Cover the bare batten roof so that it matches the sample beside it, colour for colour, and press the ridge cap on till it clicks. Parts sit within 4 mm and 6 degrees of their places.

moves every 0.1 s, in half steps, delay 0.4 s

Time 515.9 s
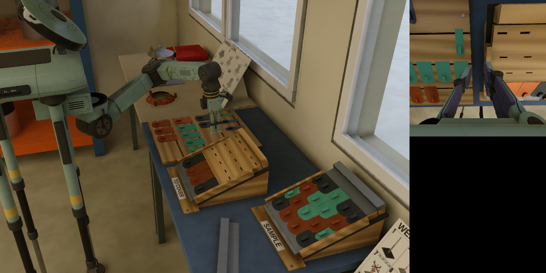C530 R510698614506600501527500404026e441662671

R506562520
R502552511502500500500
R499540504
R500528500
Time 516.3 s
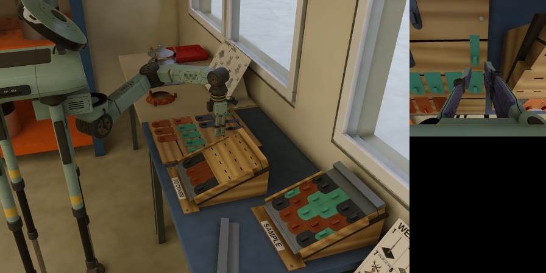C530 R513710625501600500527500404026e438664674

R500516500
hold
R500502500
hold
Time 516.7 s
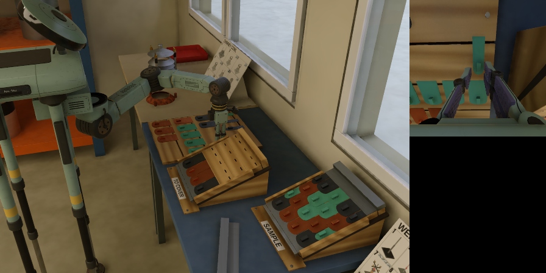C530 R514721627500600500527500404026e438670676

hold
R500506500
R500514498
R500520498
R500518500
